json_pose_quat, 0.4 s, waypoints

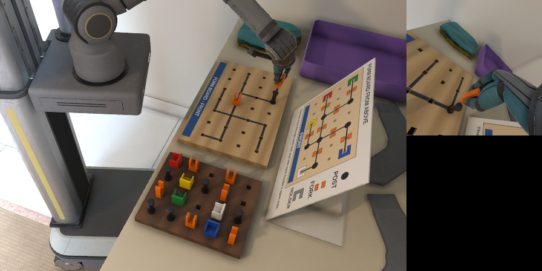R 579 90 869, 0 0 -100, 57 82 0, 9, tips 12 28 104, 17 49 105, 3 50 105. Base. Camera 304 -762 1573, 4 65 -76, 100 0 6
{"arm": {"position": [0.579, 0.090, 0.869], "rotation": [0.000, 0.297, 0.955, -0.002], "gripper": 0.009, "thumb": [0.012, 0.028, 0.104], "index": [0.017, 0.049, 0.105], "middle": [0.003, 0.050, 0.105]}, "base": [0.000, 0.000, 0.000]}

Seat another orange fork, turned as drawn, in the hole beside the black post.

{"arm": {"position": [0.593, 0.132, 0.827], "rotation": [0.003, 0.172, 0.985, 0.000], "gripper": 0.000, "thumb": [0.014, 0.042, 0.100], "index": [0.017, 0.039, 0.102], "middle": [0.003, 0.047, 0.104]}}
